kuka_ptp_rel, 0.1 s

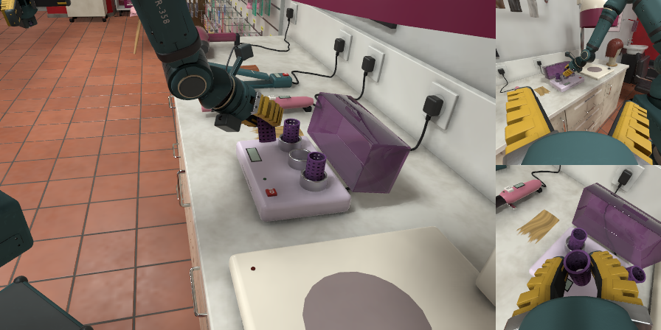R joints 11 24 -12 126 16 -32 129, 558 -392 991, 74 -32 -60, -11 -93 36, 32. L joints 12 22 -1 120 67 78 27, 460 98 1142, 2 -100 -7, -98 -1 -18, 87. Torso joints 114. Camera -20 -707 1304, 72 43 -54, 53 -85 3

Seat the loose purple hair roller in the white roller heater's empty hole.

R: PTP_REL {A1 1.31, A2 0.39, A3 1.04, A4 -0.36, A5 -0.04, A6 -1.62, A7 3.44}
R: GRIP(26.9)
